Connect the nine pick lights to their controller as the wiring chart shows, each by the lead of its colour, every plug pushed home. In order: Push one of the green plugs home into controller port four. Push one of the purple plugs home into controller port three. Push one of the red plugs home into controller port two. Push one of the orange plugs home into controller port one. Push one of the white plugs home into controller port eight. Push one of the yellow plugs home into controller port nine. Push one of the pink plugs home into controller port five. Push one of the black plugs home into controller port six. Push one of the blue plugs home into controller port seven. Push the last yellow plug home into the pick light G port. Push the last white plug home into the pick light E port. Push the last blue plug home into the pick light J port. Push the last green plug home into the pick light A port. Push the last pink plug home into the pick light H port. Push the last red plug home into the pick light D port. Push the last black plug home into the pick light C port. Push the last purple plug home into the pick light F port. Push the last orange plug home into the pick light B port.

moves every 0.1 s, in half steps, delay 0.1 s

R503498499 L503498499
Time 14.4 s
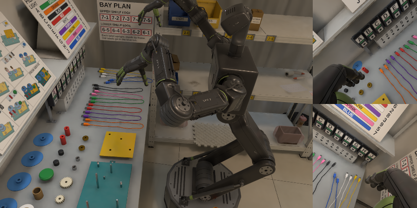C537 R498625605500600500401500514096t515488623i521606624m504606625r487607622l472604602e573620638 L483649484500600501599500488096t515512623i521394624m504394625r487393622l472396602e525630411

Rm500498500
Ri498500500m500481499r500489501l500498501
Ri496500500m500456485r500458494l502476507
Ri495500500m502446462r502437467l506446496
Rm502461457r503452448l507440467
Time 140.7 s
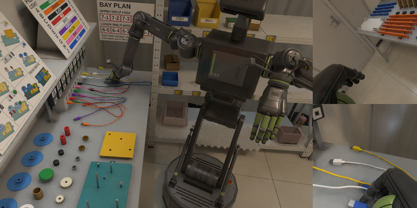C537 R434721598443582500500500600000t516536624i516559626m507543569r491540561l479540555e489616589 L589632398500600500543500590096t515512623i521394624m504394625r487393622l472396602e672612414

hold
Rm500500497r500501497l500501498
hold
Rm500500497l500501498
R511490498m500501498r499501499l500501499
R529470498500500500500
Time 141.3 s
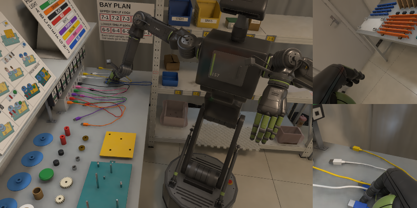C537 R434721598443582500500500600000t516536624i516559626m507544564r491541557l479541552e489616589 L589632398500600500543500590096t515512623i521394624m504394625r487393622l472396602e672612414

R530444495t502523490i504477490m500501499r499501499
R512424485500502500500t502520492i504480492r500501499
R481422477t502522491i503478490r500502499
R447428471503502499500t503525489i502475488e511482504
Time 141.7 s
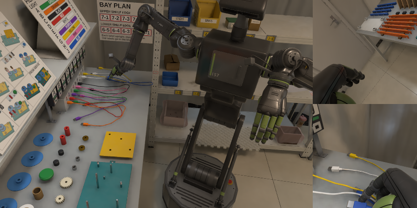C537 R438708595443582501502500600000t515537624i521559626m507545563r490542556l478542551e495608594 L589631398500600500543500590096t515512623i521394624m504394625r487393622l472396602e672612414

R424440468t506525489i497474487e495500496
R414452466t511523490e480512486
R417482472500502500500t514524490i502475488
R427528482
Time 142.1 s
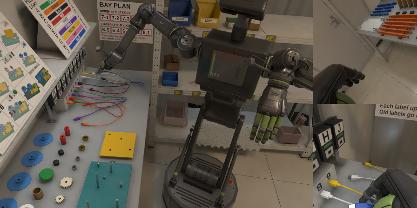C537 R421697589444583502503499600000t511536624i517558625m507545563r490543556l478542551e495607593 L589632398500600500543500590096t515512623i521394624m504394625r487393622l472396602e672612414

R435556492502502501500
R441562498t505527488i505476489
R450550502
R460534504t500527488
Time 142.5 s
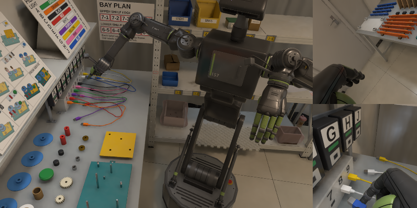C537 R406709587444583504504498600001t520536624i516558625m507545563r490543556l478542551e484617583 L589632398500600500543500590096t515512623i521394624m504394625r487393622l472396602e672612414

R473516502
hold
Rt499523490i504478491
Rt498516495i502486495l500500499
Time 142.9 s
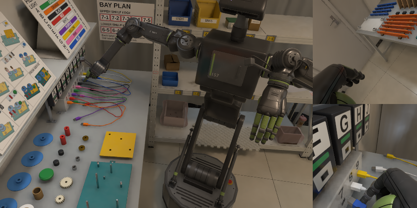C537 R401712587444583504504498600001t520536624i516558625m507545563r490543556l478542551e479622578 L589632398500600500543500590096t515512623i521394624m504394625r487393622l472396602e672612414

Rt498512496i502489496
Ri501488496
R502498501
R501500503
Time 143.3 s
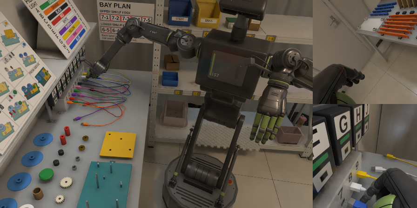C537 R402712587444583504504498600001t517536624i516560626m507545563r490543556l478542550e480622578 L589632398500600500543500590096t515512623i521394624m504394625r487393622l472396602e672612414

hold
hold
hold
R501496498506494496500
R500496496512490492500
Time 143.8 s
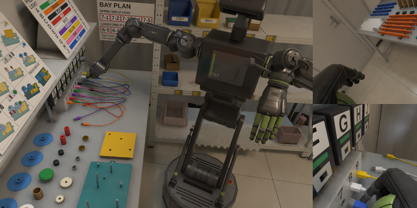C537 R401713588444583504504498600001t517536624i515560626m507545563r490543556l478542550e479622578 L589632398500600500543500590096t515512623i521394624m504394625r487393622l472396602e672612414

R498496495513488490500
R497496497513488490500
R496496499509492495500
R496496499t499511496i502486495
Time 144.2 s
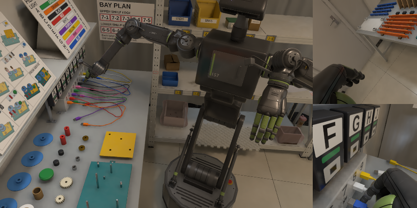C537 R401713587450586507495489599001t517536624i515560626m507545563r490543556l478542550e479623576 L589632398500600500543500590096t515512623i521394624m504394625r487393622l472396602e672612414

R497496501
hold
hold
hold
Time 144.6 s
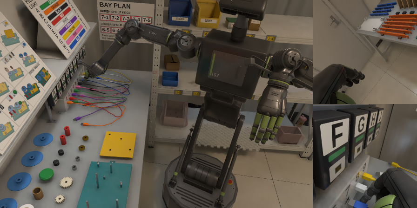C537 R400713587450586508494488599002t516535624i516559626m507545563r490543556l478542550e478624576 L589632398500600500543500590096t515512623i521394624m504394625r487393622l472396602e672612414

R504498500495508502500
R506498500490514503500
R502496501
R499496502
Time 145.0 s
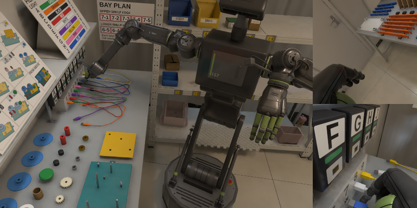C537 R400713587450586507499491600002t516535624i516559626m507545563r490543556l478542550e478624576 L589632398500600500543500590096t515512623i521394624m504394625r487393622l472396602e672612414

R499498502
hold
hold
hold
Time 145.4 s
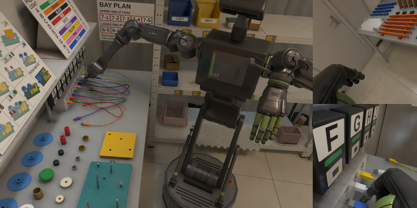C537 R400713587450586507500492600002t516535624i516559626m507545563r490543556l478542550e478624576 L589632398500600500543500590096t515512623i521394624m504394625r487393622l472396602e672612414

R500496500497502501500
R497496501496504500500
R496496500
R494496500
R489496500
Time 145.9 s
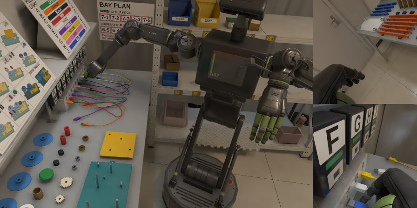C537 R399713587450586506502494600002t516535624i516559626m507545563r490543556l478542550e478624575 L589632398500600500543500590096t515512623i521394624m504394625r487393622l472396602e672612414

R489496500
Rt502515495i503484494
R496498500t503517494i503482493
Rt504520493i504479492
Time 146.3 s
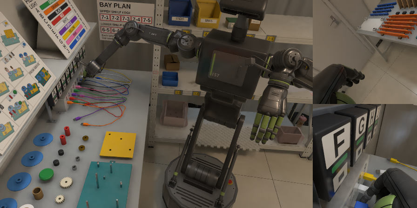C537 R397712587450586506502494600001t514536624i516559626m507545563r490543556l478542550e477625574 L589632398500600500543500590096t515512623i521394624m504394625r487393622l472396602e672612414

Rt504522491i504477490
Rt504525490i504475489
Ri502472487
Rt504524490
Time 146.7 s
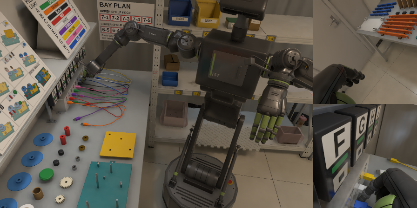C537 R397712588450586506502494600000t515537624i519560626m507545563r490543556l478542550e477625574 L589632398500600500543500590096t515512623i521394624m504394625r487393622l472396602e672612414

R495498496t506529486i505468483
R489498496t506530486i505467483
R489498496t504519493i503479492
R493500495t501503499i501496499
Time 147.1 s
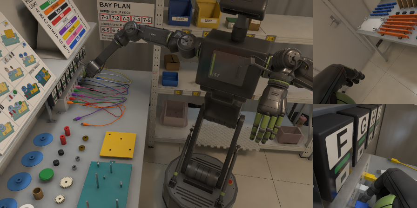C537 R396712587450586507502494600000t514537624i516559626m507545563r490543556l478542550e477626573 L589632398500600500543500590096t515512623i521394624m504394625r487393622l472396602e672612414

R499500497t501498500i501501500
R502500501t501496500i501503500
R508502501500504500500
R523502501497512501500
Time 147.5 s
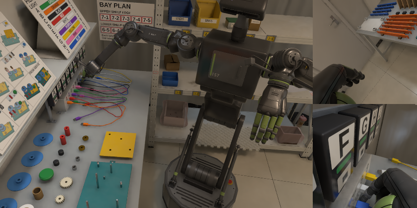C537 R396713587450586506502494600004t514535624i516563626m507545563r490543556l478542550e477626573 L589632398500600500543500590096t515512623i521394624m504394625r487393622l472396602e672612414

R530500501496514500500t501498500m500499503r500498502l500499502
R520496504497508501500i500499499m500499504r500498504l501498502
Ri499499500m500500506r500499504l501498505
Rt500499501i499499500m499500506l500499503
